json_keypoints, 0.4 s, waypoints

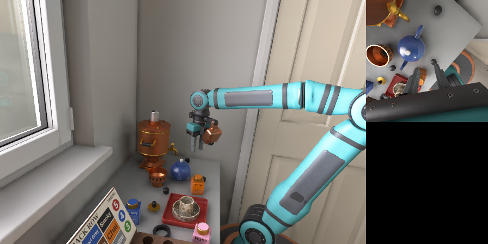R 382 26 157, 1 0 -100, -30 -95 0, 34. Camera -66 806 558, 54 -79 -30, -81 -58 8
{"arm": {"points": [380.9, 25.3, 276.8, 389.7, 51.6, 156.9, 373.5, -0.3, 156.7]}}

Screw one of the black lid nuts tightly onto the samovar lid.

{"arm": {"points": [336.2, 18.0, 193.2, 341.9, 44.5, 73.2, 330.0, -8.5, 73.2]}}
